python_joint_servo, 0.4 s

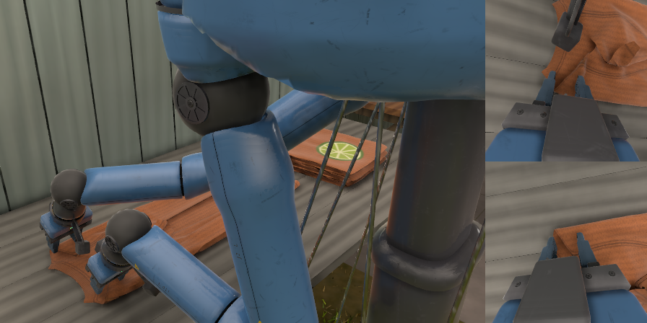R joints -49 47 40 -29 -70 54, 599 230 40, 54 -6 -84, 0 -100 7, 42. L joints 9 -24 133 9 -75 -7, 406 232 41, 58 -6 -82, 0 -100 7, 41. Torso joints 634. Base. Camera -299 577 652, 62 -66 -42, -72 -69 0
right.servo_j([-0.856, 0.825, 0.699, -0.500, -1.214, 0.939])
right.gripper.move(0.042)
left.servo_j([0.151, -0.414, 2.328, 0.152, -1.316, -0.120])
left.gripper.move(0.041)
torso.move(0.634)
base.move(0.000, 0.000, 0.000)

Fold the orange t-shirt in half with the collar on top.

right.servo_j([-0.854, 0.838, 0.629, -0.511, -1.163, 0.967])
left.servo_j([0.142, -0.409, 2.280, 0.142, -1.278, -0.118])
